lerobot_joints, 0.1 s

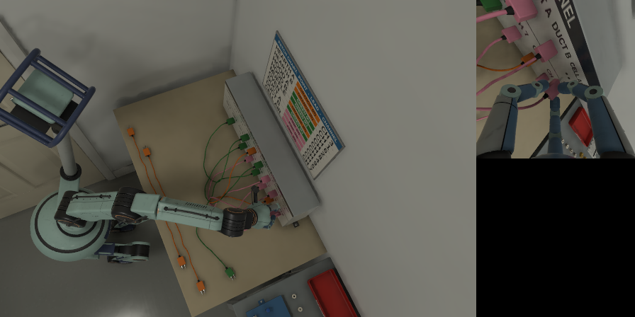R joints 15 26 43 32 63 16, 740 -57 163, 63 29 -72, 69 -63 35, 21, tips 0 -21 146, 11 6 143, -20 10 147. Torso joints 5. Base. Camera 496 -347 1478, 9 35 -93, 100 -4 8
{"j1.pos": 14.6, "j2.pos": 26.3, "j3.pos": 42.8, "j4.pos": 32.2, "j5.pos": 63.4, "j6.pos": 16.2, "grip.pos": 15, "thumb_x.pos": 0.0, "thumb_y.pos": -20.7, "thumb_z.pos": 145.6, "index_x.pos": 10.7, "index_y.pos": 6.2, "index_z.pos": 142.9, "middle_x.pos": -19.7, "middle_y.pos": 10.0, "middle_z.pos": 146.6, "t1.pos": 5.2, "forward.pos": 0.0, "left.pos": 0.0, "turn_left.pos": 0.0}

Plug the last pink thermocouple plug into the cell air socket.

{"j1.pos": 14.3, "j2.pos": 27.0, "j3.pos": 41.5, "j4.pos": 31.4, "j5.pos": 63.5, "j6.pos": 16.0, "grip.pos": 4, "thumb_x.pos": 1.0, "thumb_y.pos": -15.1, "thumb_z.pos": 143.2, "index_x.pos": 10.5, "index_y.pos": 6.3, "index_z.pos": 143.6, "middle_x.pos": -13.7, "middle_y.pos": 3.5, "middle_z.pos": 143.2, "t1.pos": 5.2, "forward.pos": 0.0, "left.pos": 0.0, "turn_left.pos": 0.0}
